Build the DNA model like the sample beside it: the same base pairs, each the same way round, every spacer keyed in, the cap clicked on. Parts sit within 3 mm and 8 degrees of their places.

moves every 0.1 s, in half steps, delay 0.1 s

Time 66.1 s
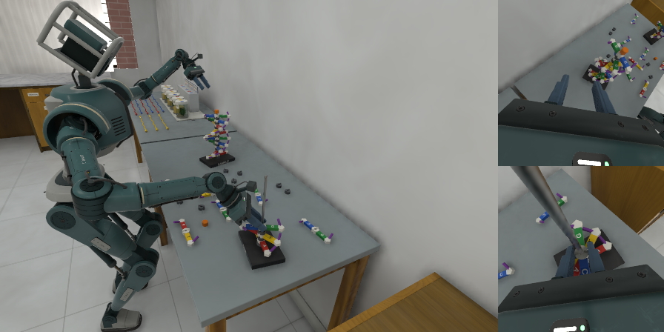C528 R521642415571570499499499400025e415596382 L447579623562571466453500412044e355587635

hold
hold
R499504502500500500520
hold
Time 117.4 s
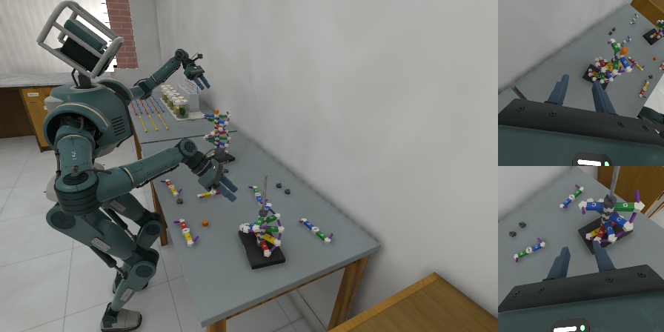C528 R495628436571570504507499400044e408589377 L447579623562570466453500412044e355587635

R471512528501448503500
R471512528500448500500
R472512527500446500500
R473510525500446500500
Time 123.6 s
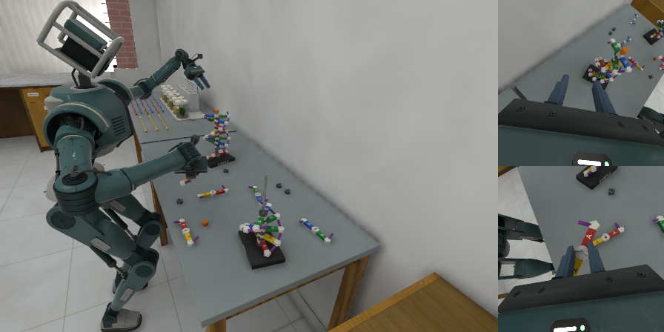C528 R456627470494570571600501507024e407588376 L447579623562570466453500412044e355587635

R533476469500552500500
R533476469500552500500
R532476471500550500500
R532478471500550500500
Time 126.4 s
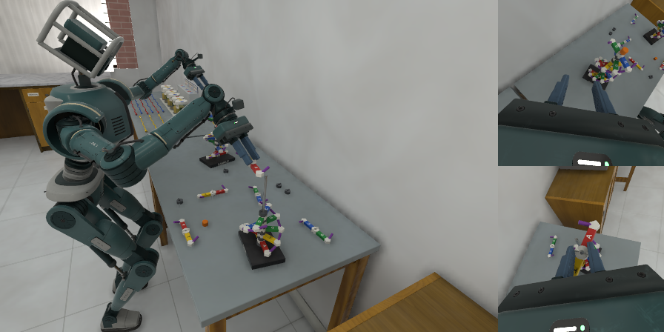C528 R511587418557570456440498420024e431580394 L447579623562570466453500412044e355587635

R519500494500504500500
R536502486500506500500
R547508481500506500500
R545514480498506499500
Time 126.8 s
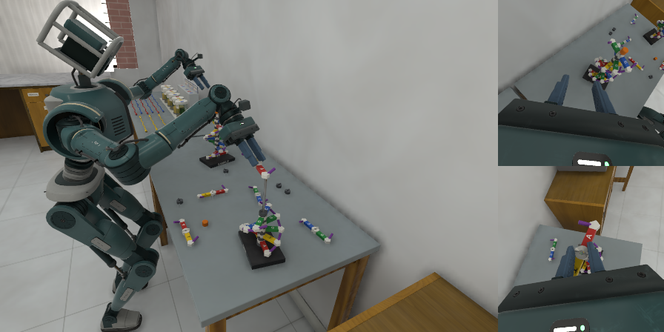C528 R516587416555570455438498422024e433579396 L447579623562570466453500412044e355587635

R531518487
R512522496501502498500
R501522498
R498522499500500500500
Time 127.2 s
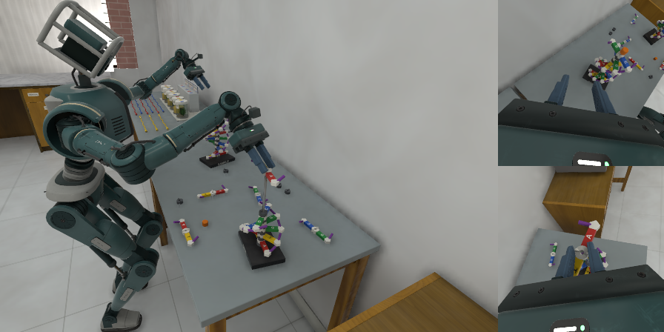C528 R521591413555569453436499423024e435580399 L447579623562570466453500412044e355587635

R500534500
R500550500
R500566500
R500580500
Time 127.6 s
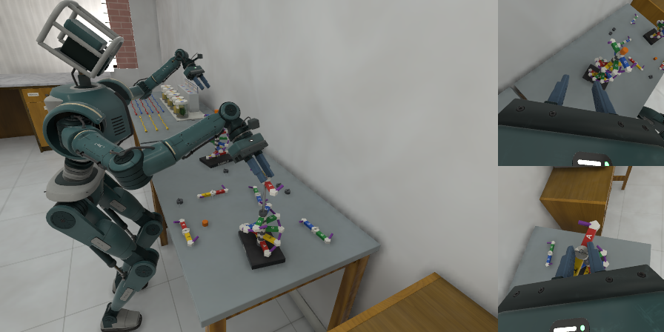C528 R521602413555569453436498423024e433585397 L447579623562570466453500412044e355587635

R500586500
R500580500e490520490
R500568500e495518497
R500552500e497514498
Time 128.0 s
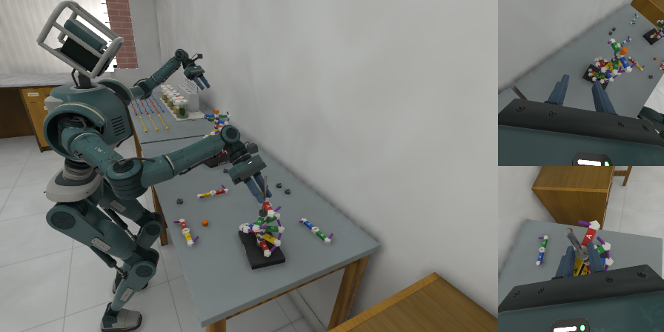C528 R521619413555569453436498423024e431590395 L447579623562571466453500412044e355587635

R500534500e498508499
R500520500e501510503
Re501508503
hold
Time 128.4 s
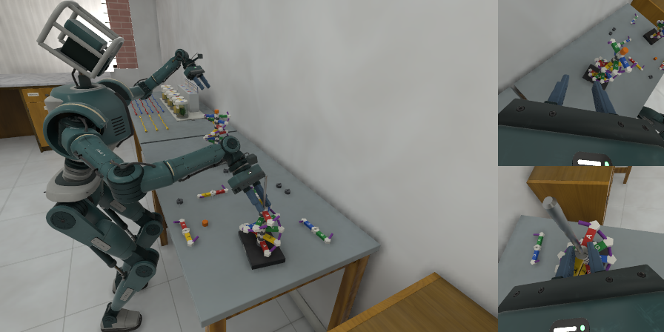C528 R521624413555569453436499423024e431592395 L447579623562570466453500412044e355587635

hold
R500502500
R500502500500500500520
hold
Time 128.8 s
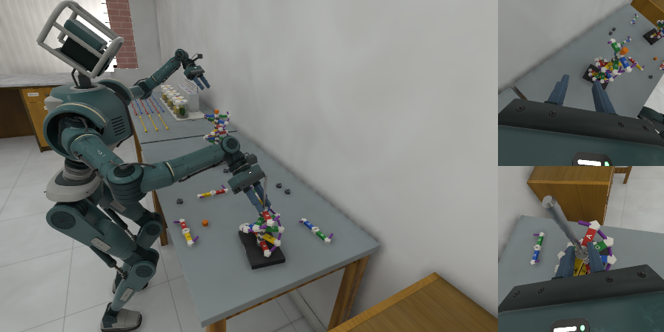C528 R521624413555569453436499423026e431592395 L447579623562570466453500412044e355587635

hold
hold
R499496502
R488484511
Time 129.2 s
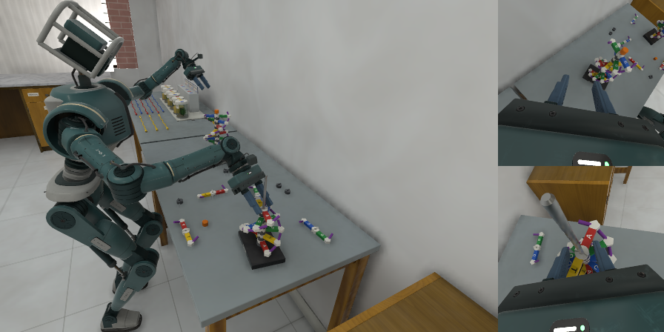C528 R521624413555569453436498423044e431592395 L447579623562570466453500412044e355587635

R474472523500498500500
R452464542500486500500
R435466559500472500500
R427486564500460500500
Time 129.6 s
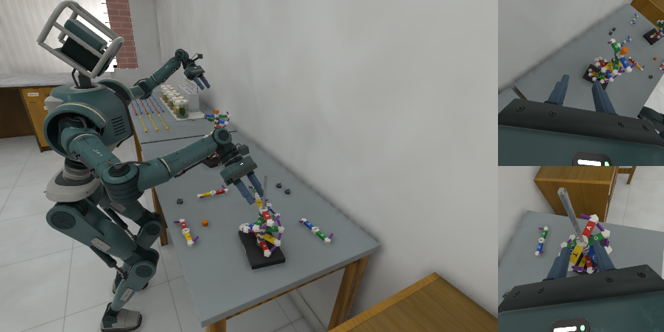C528 R513618420558569457442499419044e429591393 L448579623562570466453500412044e355587635

R429510561500452500500
R435524552501448503500
R444524546501448503500
R449522543500448500500
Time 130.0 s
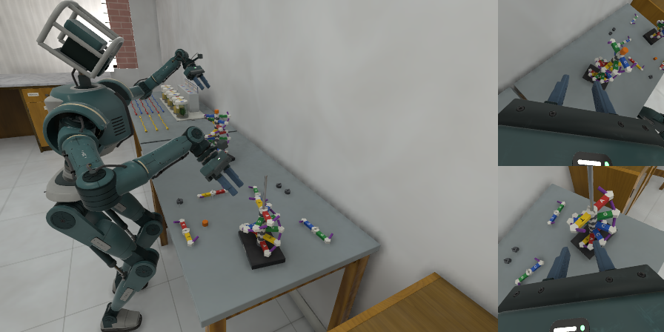C528 R497621434570570483478499402044e416590382 L447579623562570466452500412044e355587635

R454522539500448500500
R457520534502448501500
R461520532502448501500
R462518530500448500500
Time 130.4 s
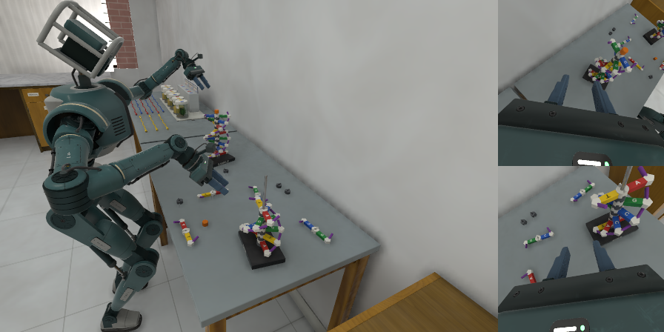C528 R487625441570570512517499401044e404586375 L447579623562570466452500412044e355587635

R462518530500448500500
R464518528499448502500
R464518528499448502500
R464518528500448500500
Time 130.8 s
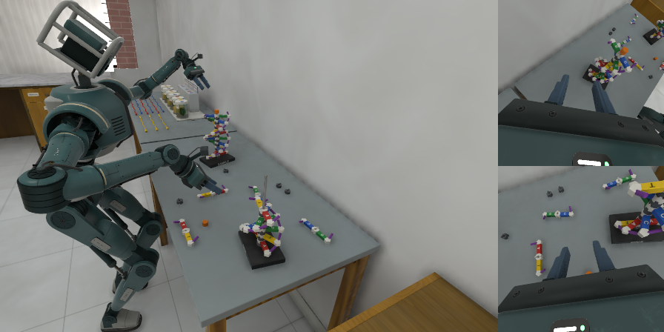C528 R480628447562571534549499413044e397584372 L447579623562570466453500412044e355587635

R464518528502448501500
R465518527500448500500
R461518529500446500500
R460518530500446500500
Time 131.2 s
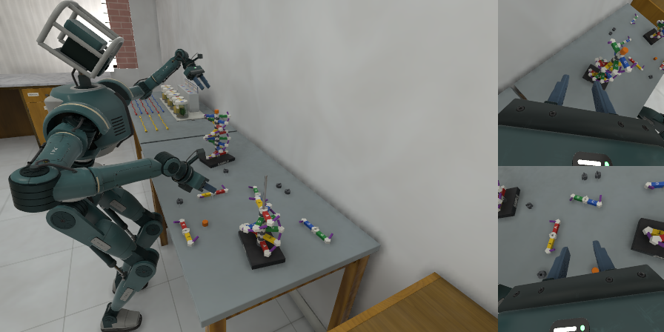C528 R472632453544571556578500438044e394582371 L447579623562570466453500412044e355587635

R458518532500448500500
R456520533500448500500
R453524533500448500500
R446526536500446500500
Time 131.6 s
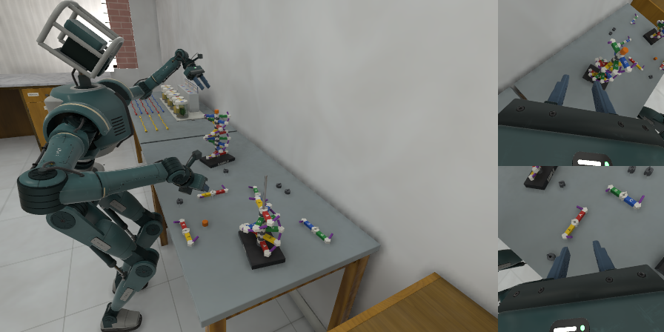C528 R462636459519570568596501472044e397584372 L447579623562570466453500412044e355587635

R444530539500448500500e533518513
R435536545500448500500e537516516
R431540547500450500500e536524518
R432546546500458500500
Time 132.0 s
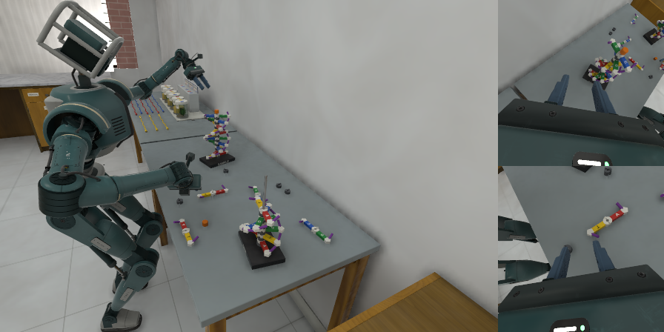C528 R447644469488570571599501515044e405590376 L447579623562571466453500412044e355587635

R440548541500468500500
R462540527500482500500
R482532512
R495518504
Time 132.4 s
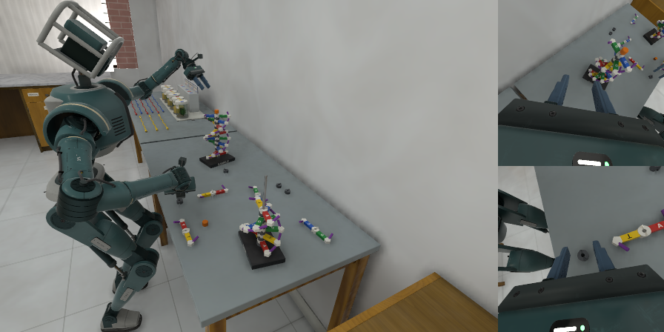C528 R438653475477570568595501530044e410595379 L447579623562570466453500412044e355587635

R500506500500500500500
hold
hold
R498516499
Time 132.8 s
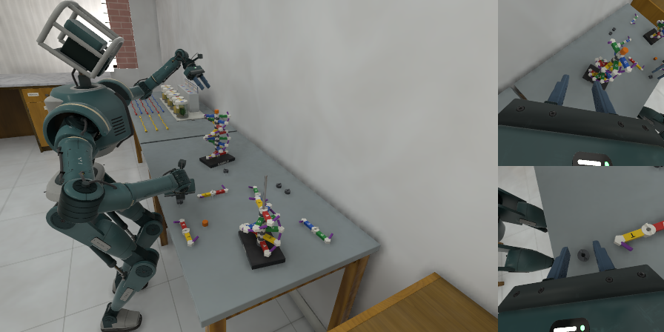C528 R438654475477570568595501531044e410595379 L447579623562570466453500412044e355587635

R498532499500498500500
R498536499
R500530500500500500471
R500518500
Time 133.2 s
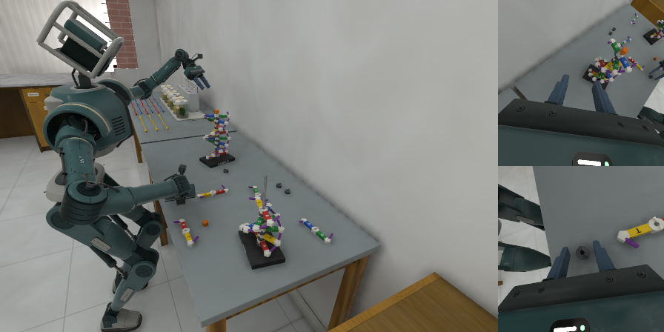C528 R437661475477569568595501531041e410598380 L447579623562571466453500412044e355587635

hold
hold
hold
hold
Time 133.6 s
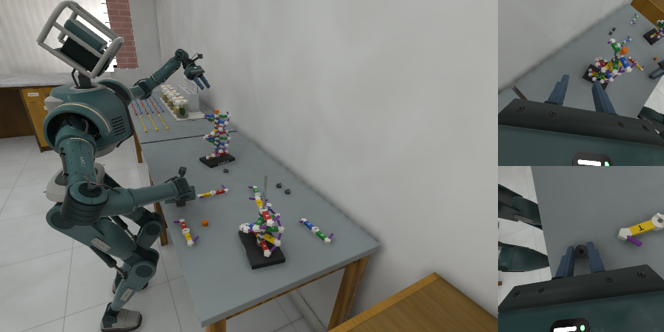C528 R438662475477570568595501531024e410598380 L447579623562570466453500412044e355587635

R500496500
R504480498
R509460494
R526440479500506500500
R547424464500514500500
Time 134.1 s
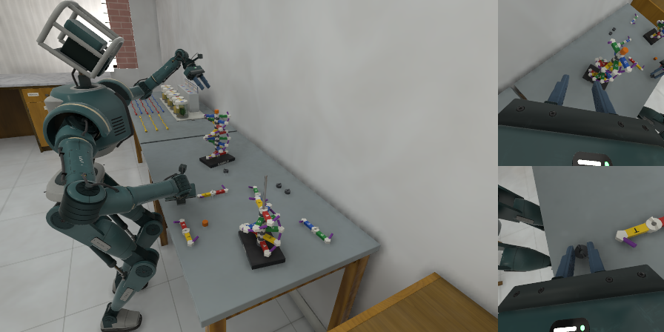C528 R439657475477570568595501531024e410596379 L447579623562570466453500412044e355587635

R563416451500522500500
R573416443500528500500
R581420439500536500500
R581424439500542500500
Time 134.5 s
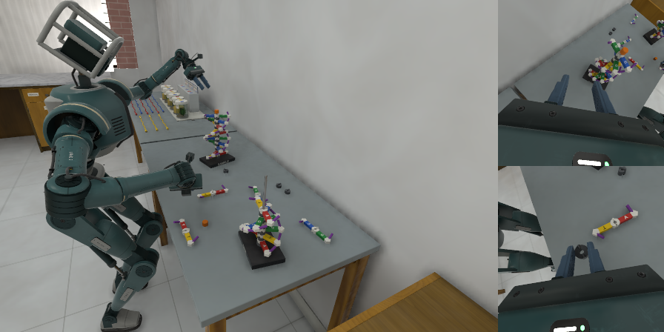C528 R454638463490570571599501513024e403588375 L447579623562570466453500412044e355587635

R577430441500546500500
R575434445500548500500
R571440447500550500500
R568440447500550500500
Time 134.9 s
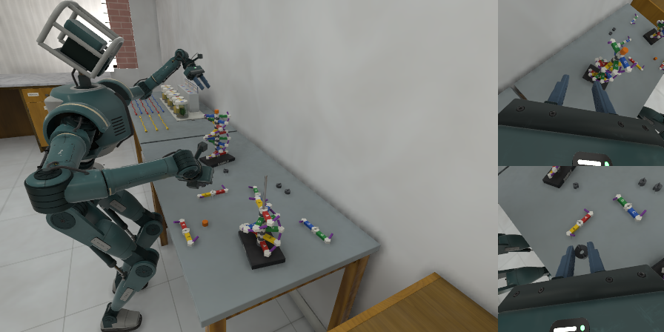C528 R471623451515570570597501478024e399583373 L447579623562570466453500412044e355587635

R568440447501550498500
R572438445498550499500
R577434441498548499500
R582428437500546500500
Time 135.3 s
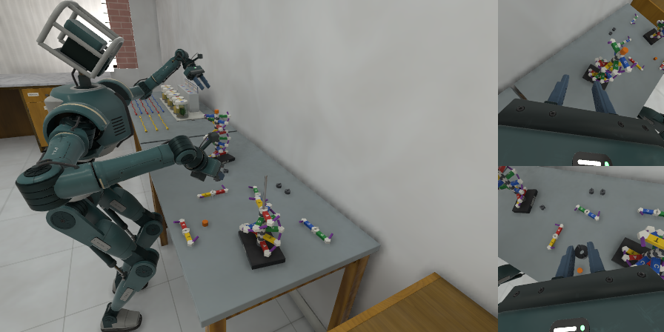C528 R486610439540571559583500444024e400582373 L447579623562570466453500412044e355587635

R582428437500540500500
R579428438500534500500e547492520
R568440447500526500500e544488521 Le497500501
R555450455498518499500
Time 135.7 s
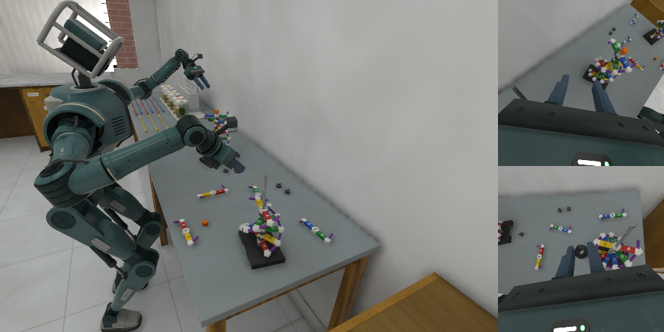C528 R502596427553571547566500424024e407582376 L447579623562571466453500412044e355587635

R540466470498512499500
R525478481
R511490491500504500500
hold
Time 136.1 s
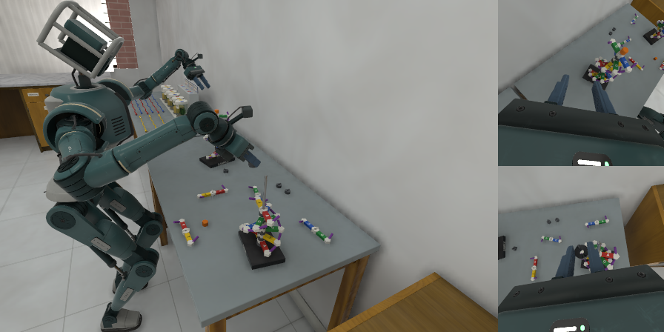C528 R512588420558571541558500418024e414580380 L447579623562570466453500412044e355587635

hold
hold
R500500500
R511500495
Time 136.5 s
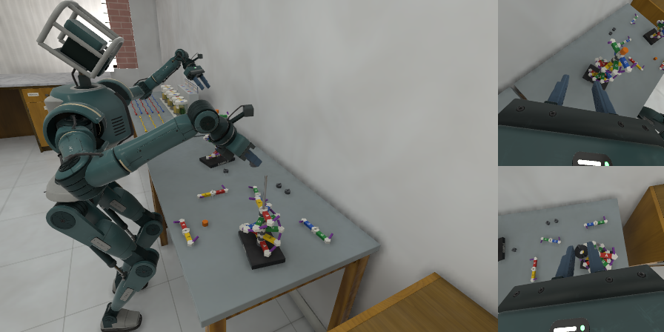C528 R512588420558571540557500418024e414580380 L447579623562570466453500412044e355587635

R529500486
R540508481501502498500
R540518481499504497500
R529522486498504499500
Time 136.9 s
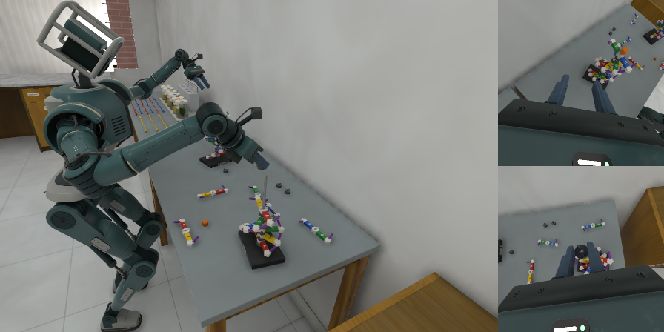C528 R519589416559570540556500417024e419580383 L447579623562570466453500412044e355587635

R515522493
R504524498
R498528499
R498544499
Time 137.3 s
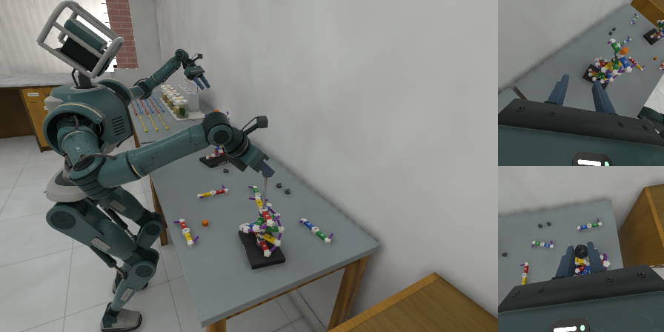C528 R521594415560570539555499417024e419581384 L447579623562570466453500412044e355587635

R500568500
R500580500
R500586500
R500578500
